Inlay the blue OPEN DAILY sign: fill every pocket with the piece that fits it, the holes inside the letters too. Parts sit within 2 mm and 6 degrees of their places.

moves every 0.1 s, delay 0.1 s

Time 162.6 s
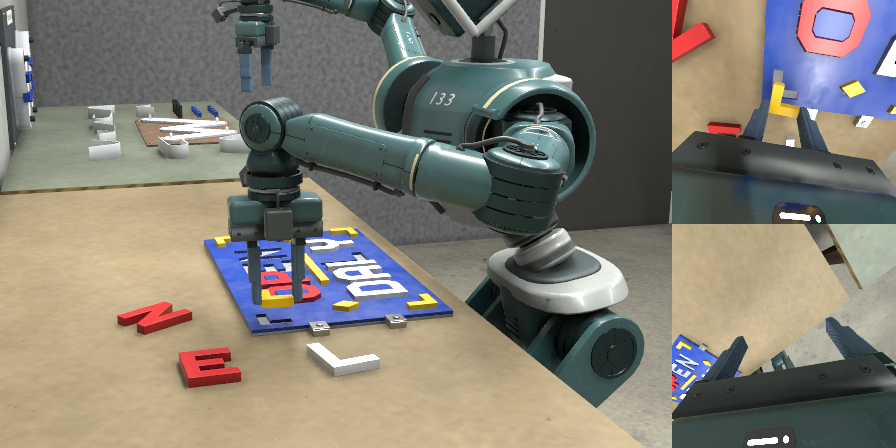C515 R458562722500600500524500597110e525526748 L479608528501600499598499521039e546565497

L499506502
hold
hold
L500501500
L500504501
L500505501
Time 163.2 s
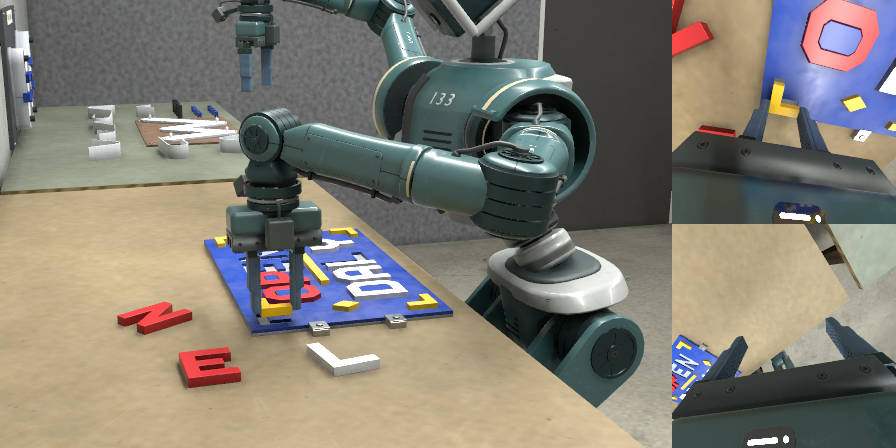C515 R458562722500600500524500597110e525526748 L478611529501600500597499526039e545566497

L500505500
L500505500
L500505500
L500504500
L500504500500499500500
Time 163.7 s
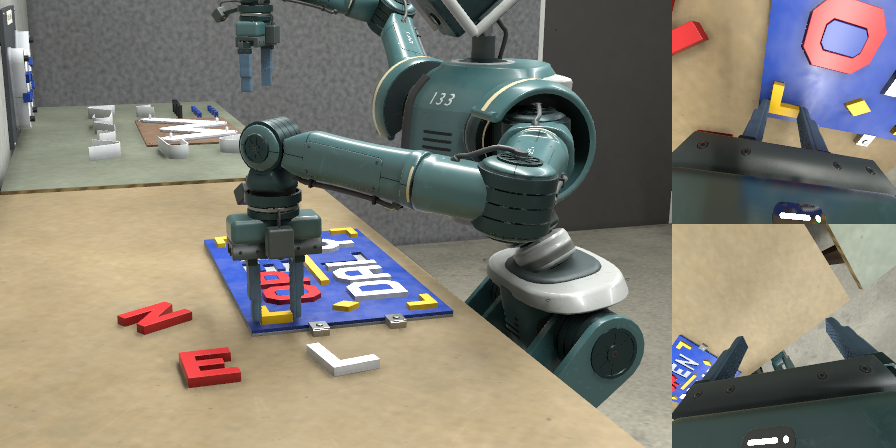C515 R458562722500600500524500597110e525526748 L478614529501600499597499526039e545567497

hold
hold
L500501500500500500510
L500501500500500500507
hold
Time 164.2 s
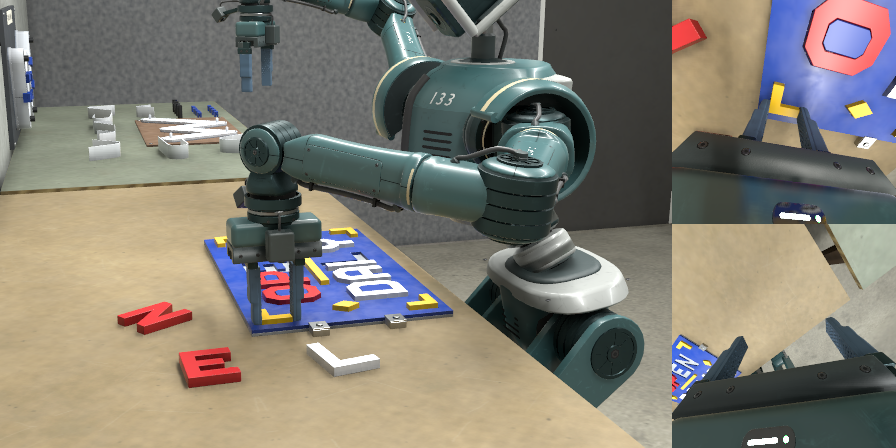C515 R458562722500600500524500597110e525526748 L478615529501600499596499527041e545567497

hold
L500499500e501495499
L500494500
L499488500500501500500
L494483501500505500500
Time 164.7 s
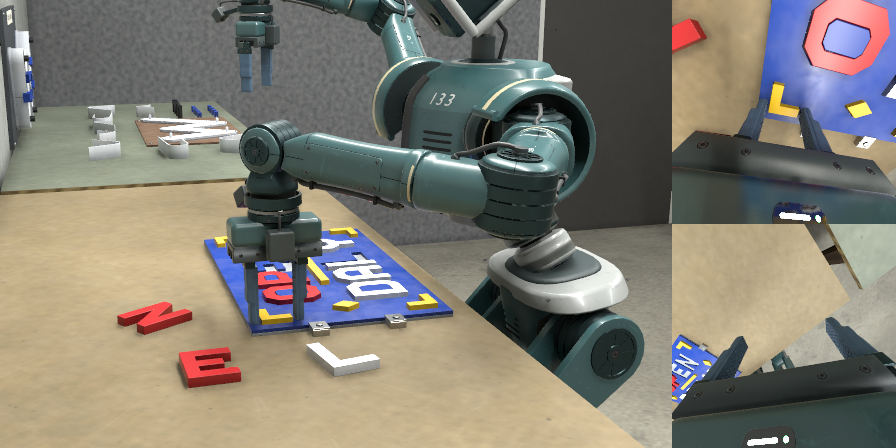C515 R458562722500600500524500597110e525527748 L478614529501600499596499527046e545566497

L488481502500509500524
L480484504500515500500
L473488504500520500500
L466492505500525500500
L462496506500528500500
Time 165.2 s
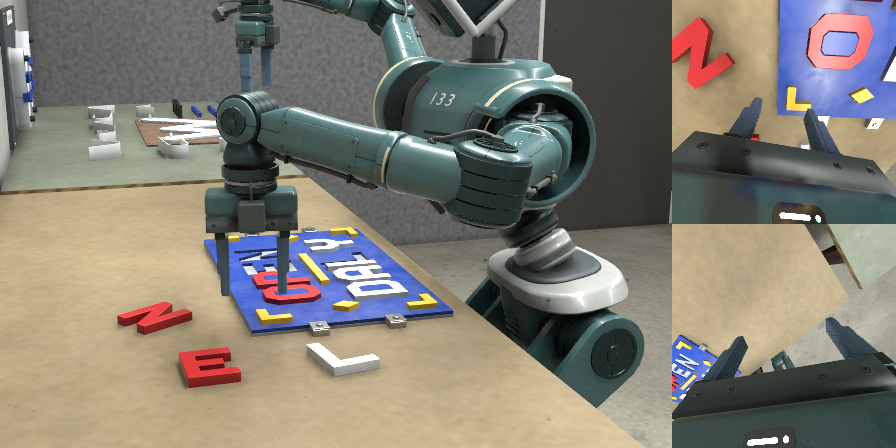C515 R458562722500600500524500597110e525527748 L470605531501600500600499504064e537563500

L461500507500529501500
L461503507500529501500
L463506506500528501500
L466508506500525500500
L473511504500520500500
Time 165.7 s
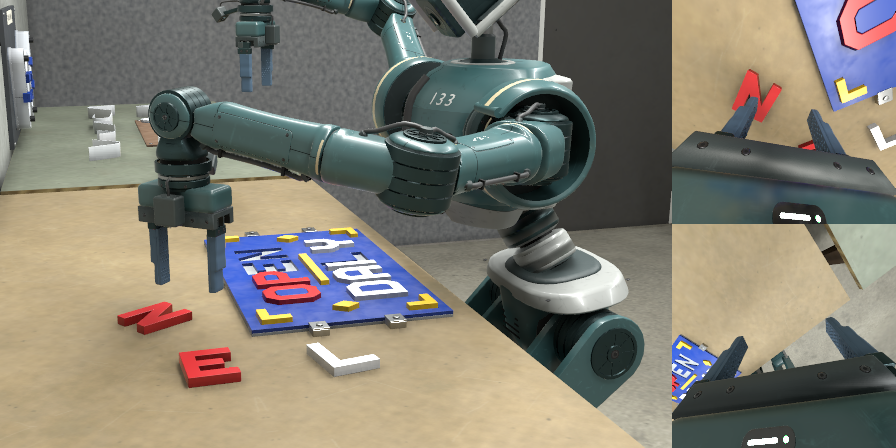C515 R458562722500600500524500597110e525527748 L449605534501600500588499452070e519563510

L481512503500515501500
L488511501500509501500
L493508501500505501500
L497505500
hold
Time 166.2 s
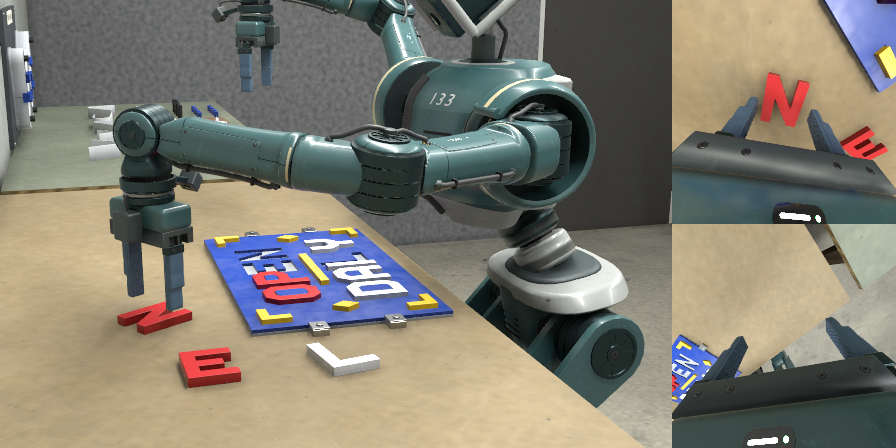C515 R458562722500600500524500597110e525527748 L439611535501600500573499432070e511564517

L500500500
hold
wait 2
L500504500
L500508500
L500510500
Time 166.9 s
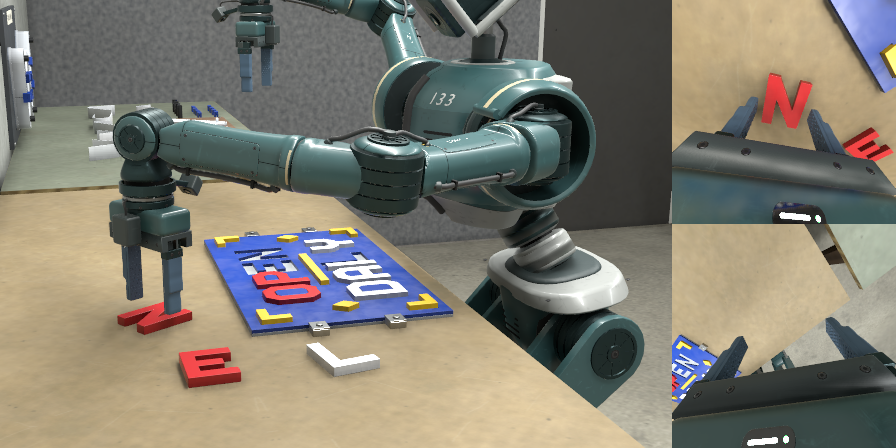C515 R458562722500600500524500597110e525527748 L439612535500600500573500431070e511565517

L500508500499501500500
L500505500
L500503500500500500500
hold
hold
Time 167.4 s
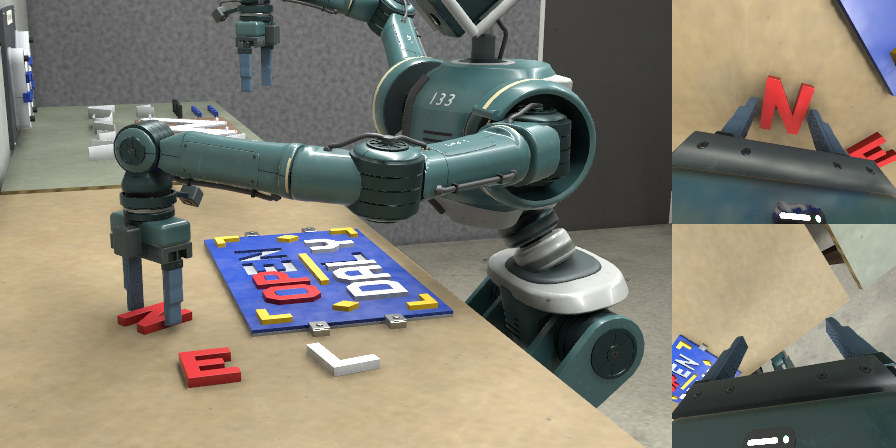C515 R458562722500600500524500597110e525527748 L439615535500600499572499431070e511566517

L500500500500500500483
hold
hold
hold
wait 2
L500495500500500500494
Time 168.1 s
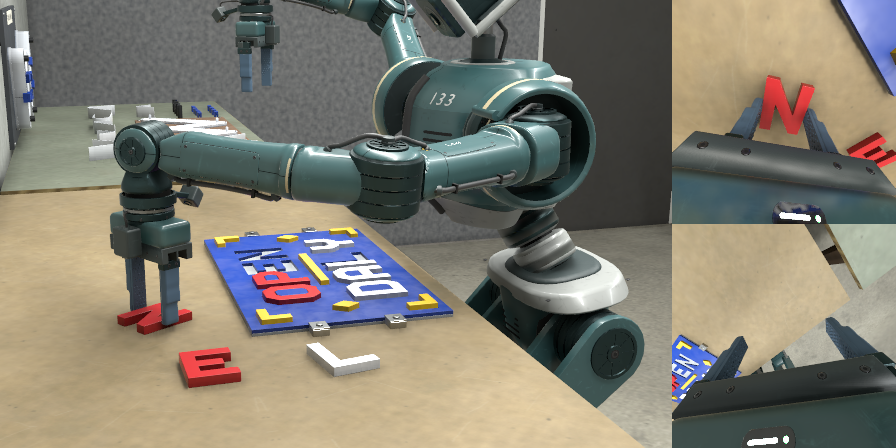C515 R458562722500600500524500597110e525527748 L439615535500600499572499431057e511566517

L501488502
L503480508500502500500
L506475515500504500500
L511477525500505500500
L514483534500507500500
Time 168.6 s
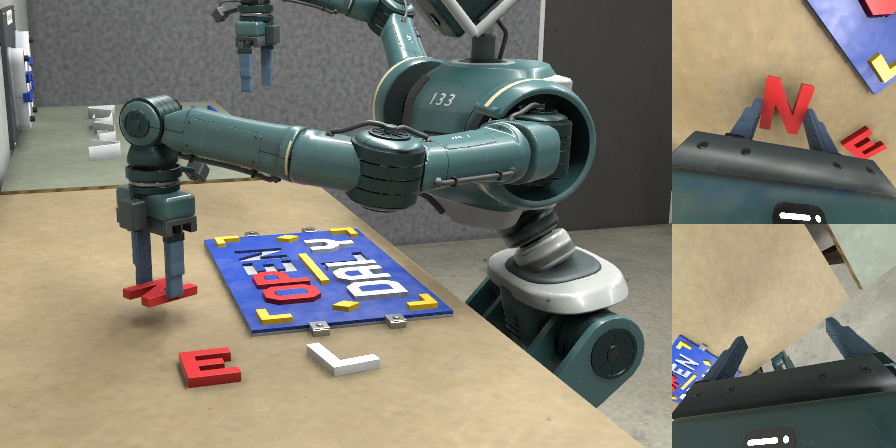C515 R458562722500600500524500597110e525527748 L441606540500600499570499428057e511563517

L517490541500509500500
L519495546500511499500
L520498548500511499500
L520499548501511500500
L520500548501511500500
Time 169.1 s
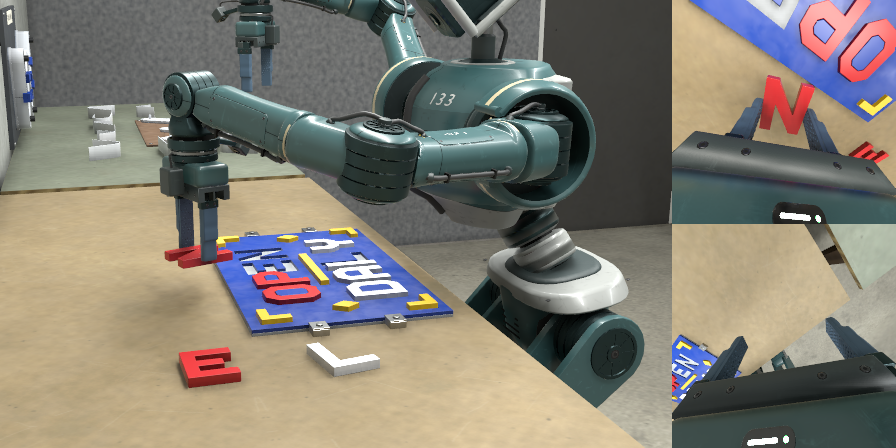C515 R458562722500600500524500597110e525527748 L451602565500600499555499417057e509561519

L520501548500510500500e488497515
L520502548500510500500e488497516
L520503548501511500500
L519506545500510499500
L517509541500509499500
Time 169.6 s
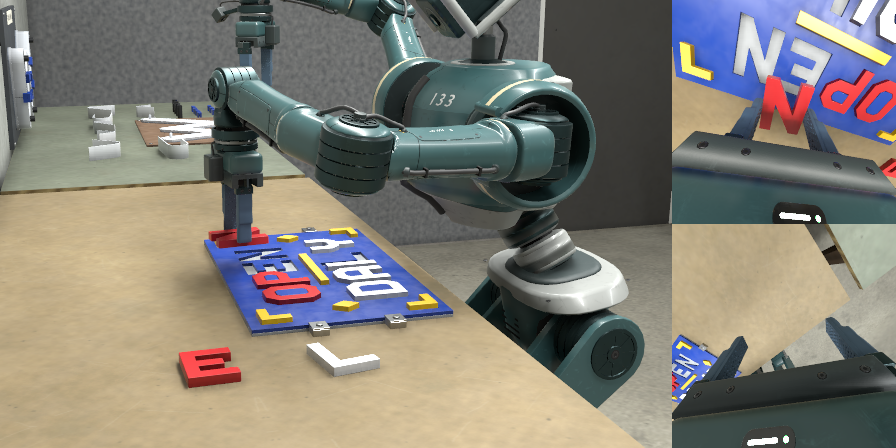C515 R458562722500600500524500597110e525527748 L461603591500600499537500407057e503561528

L514512533501508500500
L510513523501505500500
L506512514500503500500
L503509508500502500500
L501504504
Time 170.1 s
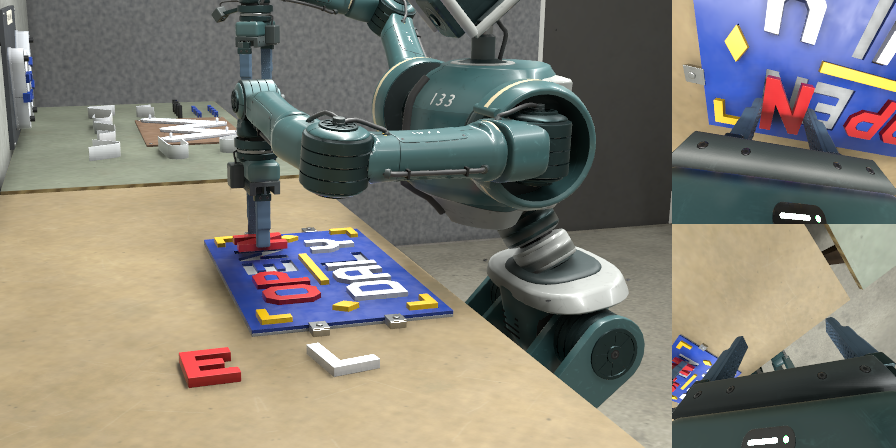C515 R458562722500600500524500597110e525527748 L467610605500600499527499404057e497563537

hold
hold
L500502500
L500504500
L500505500
L500505500
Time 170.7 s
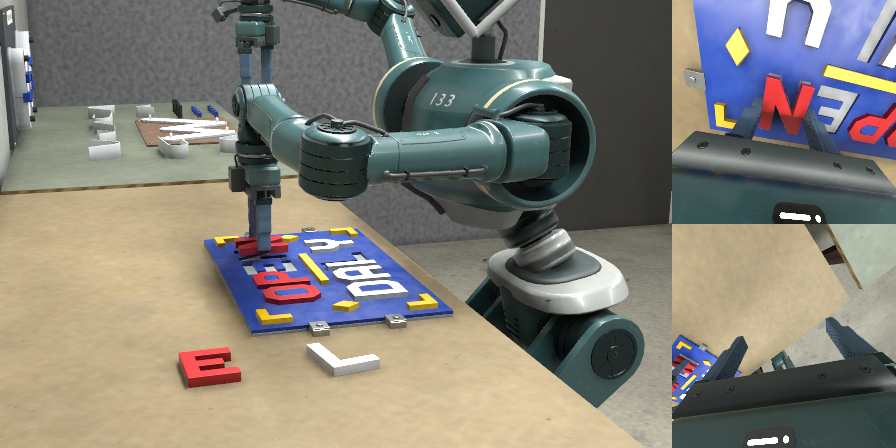C515 R458562722500600500524500597110e525527748 L467611606500600500526500403057e497564537

L500505500
L500505500
L500504500
L500503500
hold
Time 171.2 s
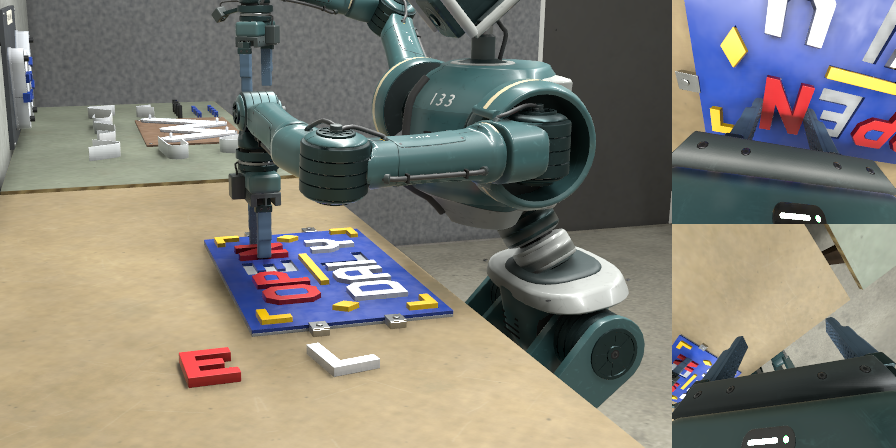C515 R458562722500600500524500597110e525527748 L467614606500600500526500403057e497566537

hold
L500501500500500500510
L500501500500500500507
hold
hold
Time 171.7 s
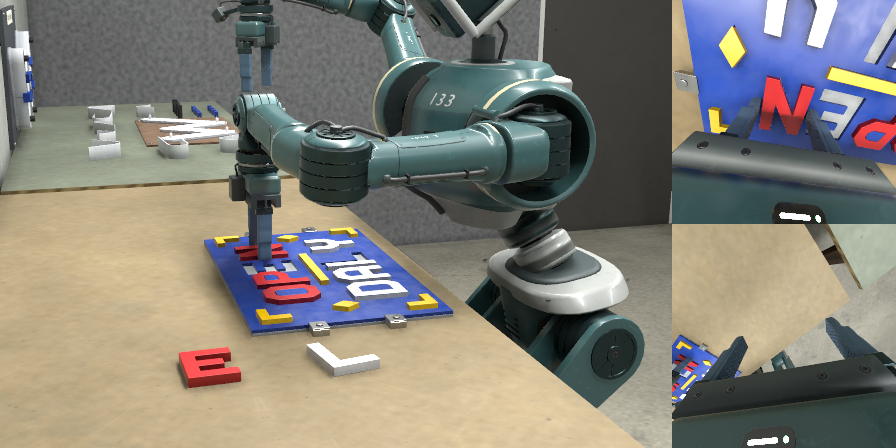C515 R458562722500600500524500597110e525527748 L467614606500600500526500403064e497566537

L500499500
L500494500
L500488499
L499483492500503500500
L498482483500507500493
L498485473500511500500
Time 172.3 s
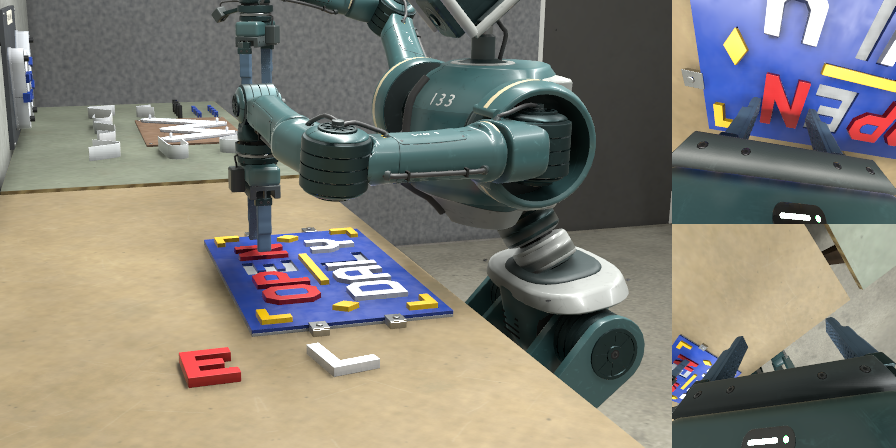C515 R458562723500600500524500597110e525527748 L467610605500600500524500403064e497564536

L498488464500515500500
L497493455500518500500
L496496450500520500500
L496499448499521500500
L496500448499521500500
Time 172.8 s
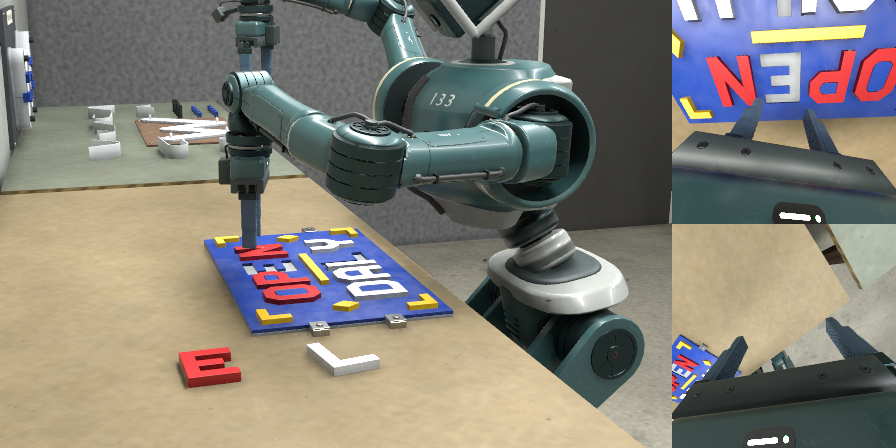C515 R458562722500600500524500597110e525527748 L466604583500600500495500400057e507562522

L496500448500521500500
L496500447500521500500
L496500448499521500500
L496500449499521500500
L496500448500522499500
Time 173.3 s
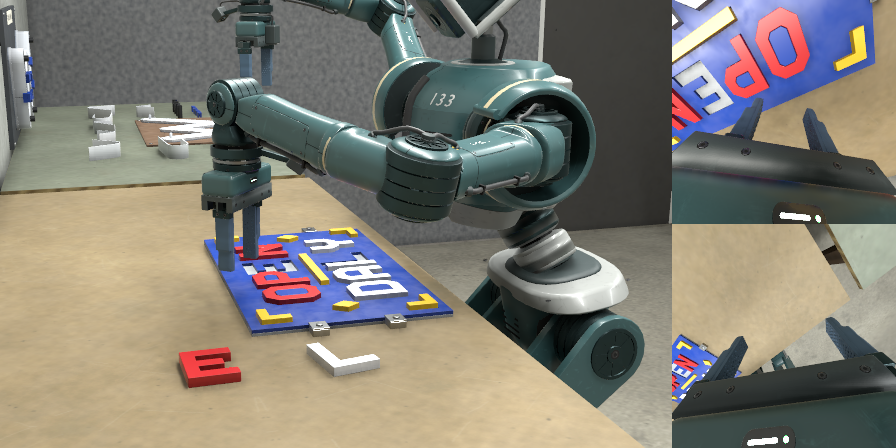C515 R458562722500600500524500597110e525527748 L464604554500600500456500410057e522564508

L496500448500522499500
L496500448499521500500
L496500448499521500500
L496501448500521500500e512496494
L496502449500521500500
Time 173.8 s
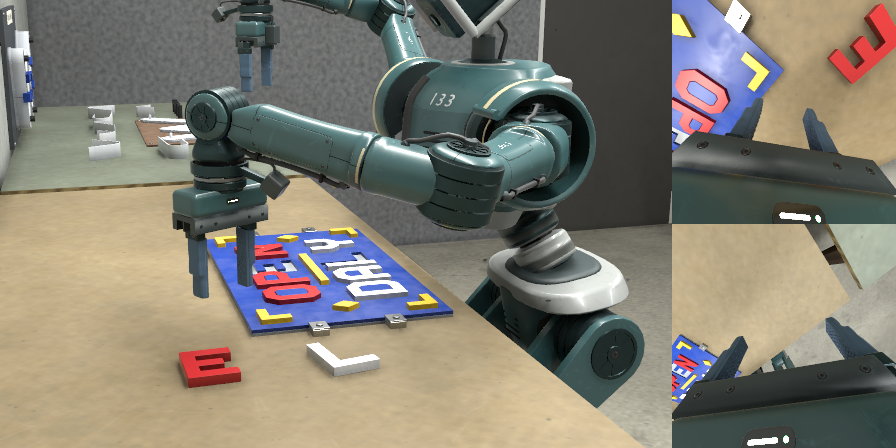C515 R458562722500600500524500597110e525527748 L462604525501600500424500435057e532565502

L496505451499520500500
L496508456499519500500
L497510465500515500500
L498511474500511501500
L499510484499507501500
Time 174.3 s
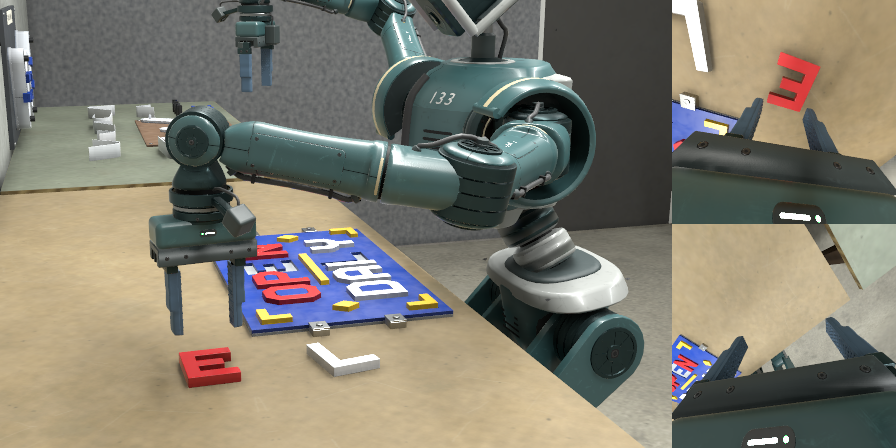C515 R458562722500600500524500597110e525526749 L460607500501600500406501465057e534564501

L499508492499503500500
L500505497500501500500
L500502499
hold
hold
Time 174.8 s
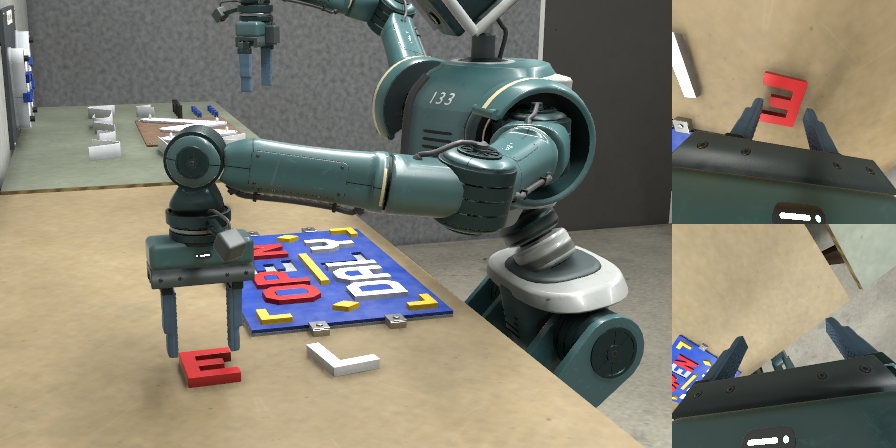C515 R458562722500600500524500597110e525526748 L460611495500600500404500471057e535566501

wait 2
L500504500
L499508500
L500509499
L500507500
L500505500
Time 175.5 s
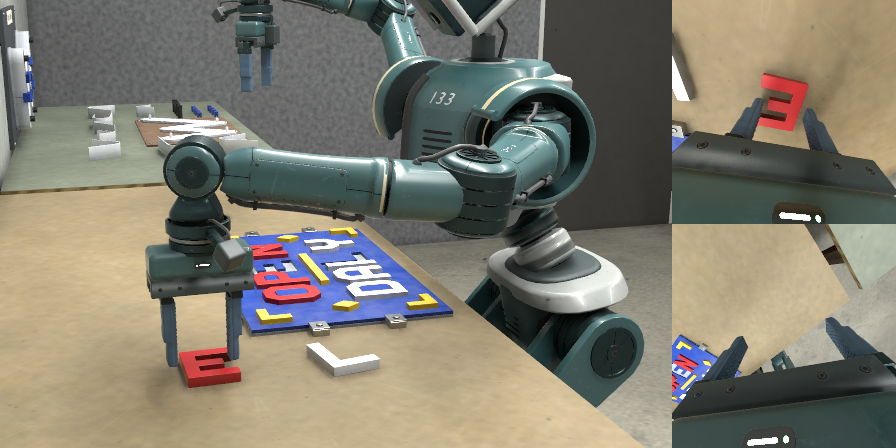C515 R458562722500600500524500597110e525526749 L460614495500600500404500471057e535567501

L500503500
hold
hold
L500500500500500500483
hold
hold
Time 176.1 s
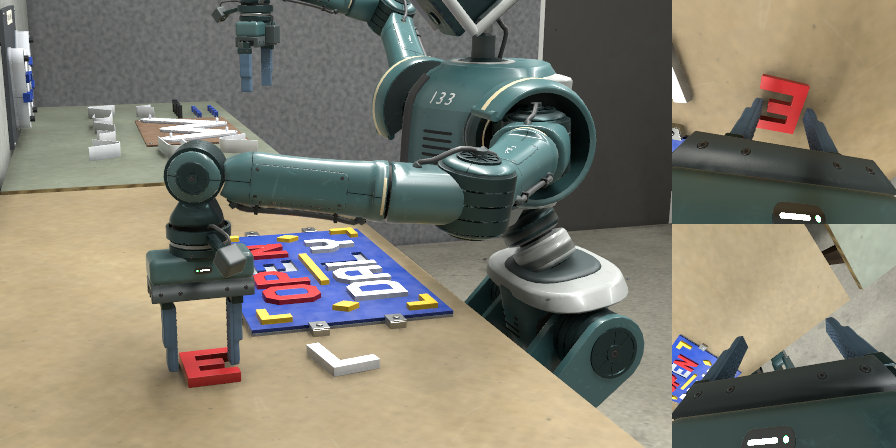C515 R458562722500600500524500597110e525526749 L460615495500600500404500471055e535567501

hold
hold
hold
L500495500500500500494
L500488501
L501480507500497500500
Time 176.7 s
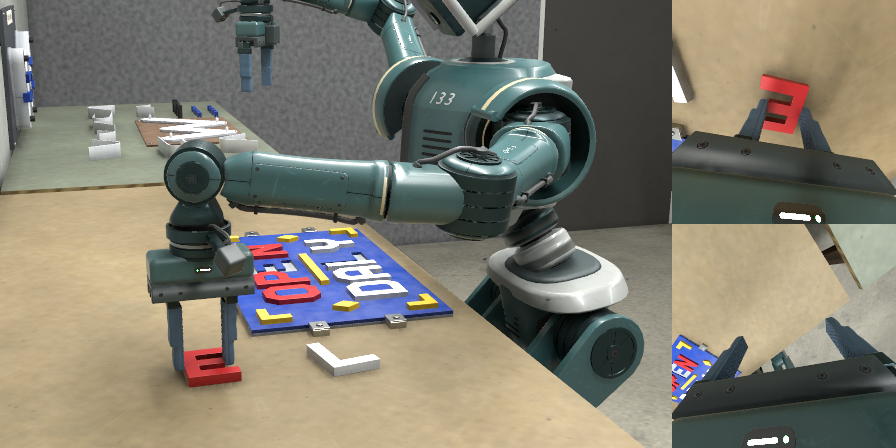C515 R458562722500600500524500597110e525526749 L460615495500600500404500471044e535567501

L502475516500493499500
L504478525500488499500
L505484534500483500500
L506490541500480500500
L507495546500478500500
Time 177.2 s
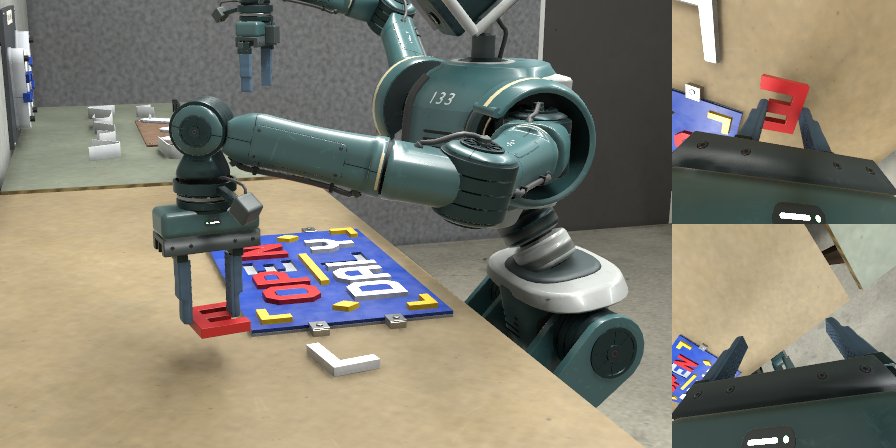C515 R458562722500600500524500597110e525526748 L461604506501600500411500454044e535564501

L507498549500476500500
L507500548501476500500
L507500548501476500500e491498505
L507500549500476500500e487495507
L507499549500476500500e485499508
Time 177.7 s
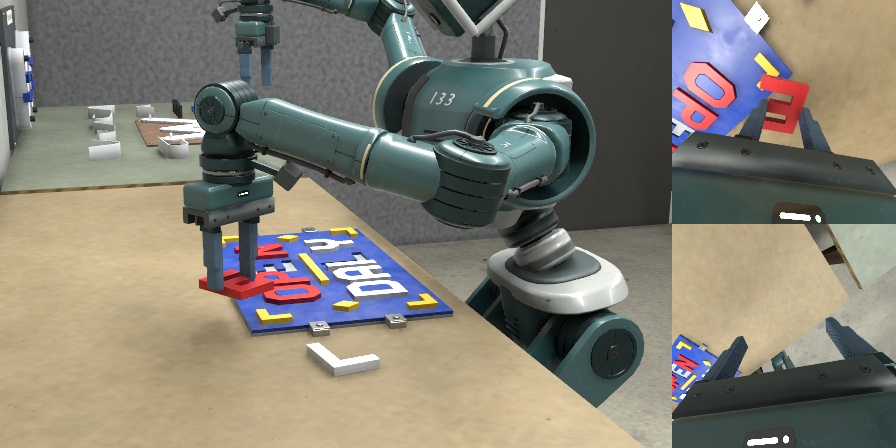C515 R458562722500600500524500597110e525527748 L465602532500600500439500421044e532564502

L507500548501477500500e483498510
L507501548501476500500e482499511
L507500548500476500500
L507501548500476500500
L507503548500476500500
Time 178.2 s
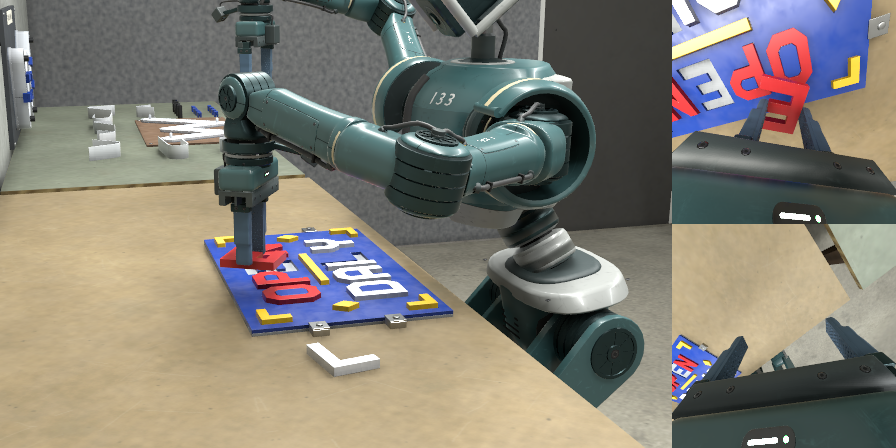C515 R458562722500600500524500597110e525526748 L469602559500600499479499402044e522562508

L506506546500478500500
L505509541500480500500
L505512532501484500500
L504513524501488501500
L502511515500492501500
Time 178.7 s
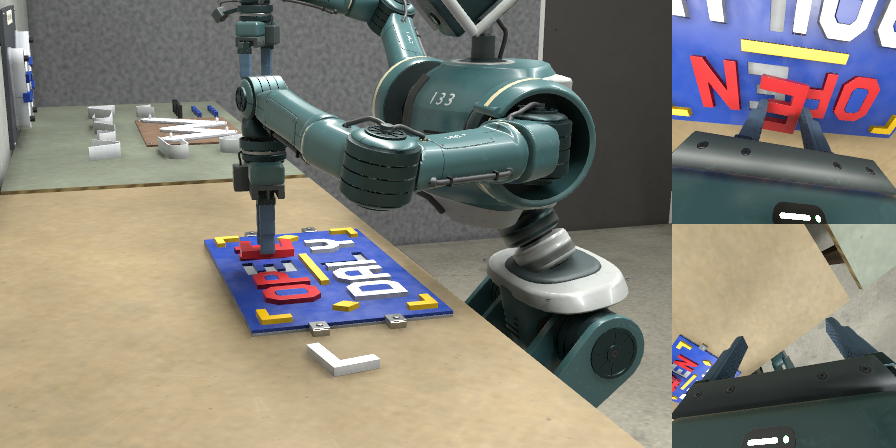C515 R458562723500600500524500597110e525526748 L472606583501600499518499402044e509563519

L501509508500496500500
L500505503
hold
L500500500
L500500500500499500500
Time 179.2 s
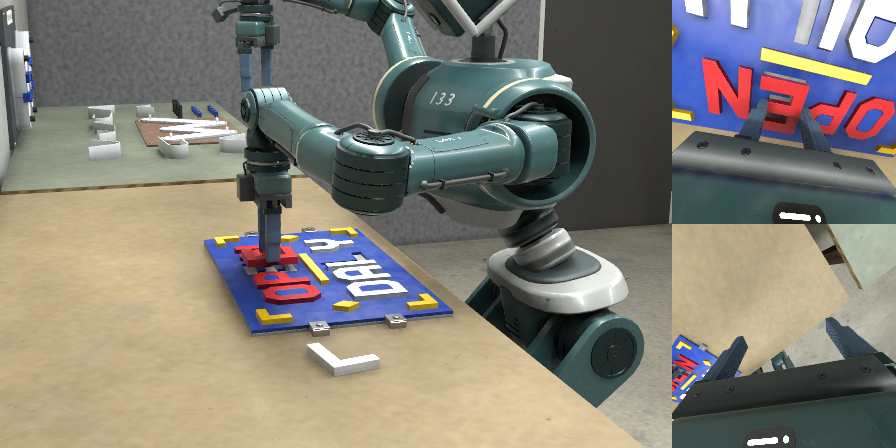C515 R458562722500600500524500597110e525526748 L472610587500600499526499403044e507565521

hold
hold
L500501500
L500503500
L501505500
L501506499
